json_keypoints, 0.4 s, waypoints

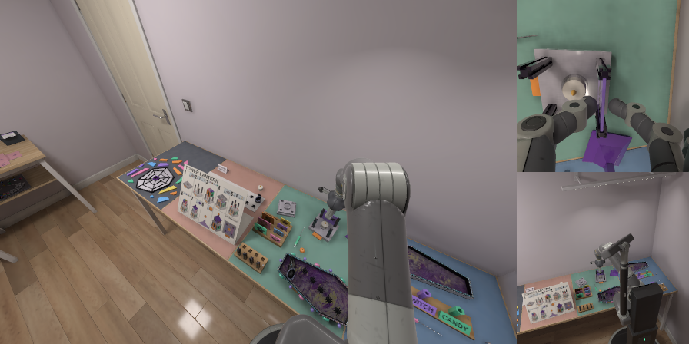R 672 174 96, 9 -1 -100, 98 -18 9, 13, tips 0 -19 176, 30 115 165, 0 17 178, -30 117 163. Base. Head 33 42. Camera 11 203 868, 62 41 -66, 55 -83 0
{"arm": {"points": [660.7, 175.3, 215.3, 655.7, 177.4, 94.3, 688.1, 171.4, 97.3], "thumb": [0.0, -19.0, 175.6], "index": [30.3, 115.1, 164.8], "middle": [0.0, 17.4, 178.0], "ring": [-30.3, 117.3, 163.0]}, "base": [0.0, 0.0, 0.000], "head": [0.583, 0.726]}

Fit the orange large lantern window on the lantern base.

{"arm": {"points": [646.0, 194.4, 256.4, 640.6, 195.6, 135.4, 673.7, 198.1, 138.5], "thumb": [0.0, -19.3, 175.5], "index": [30.3, 124.5, 156.8], "middle": [0.0, 17.6, 178.0], "ring": [-30.3, 124.3, 157.0]}}
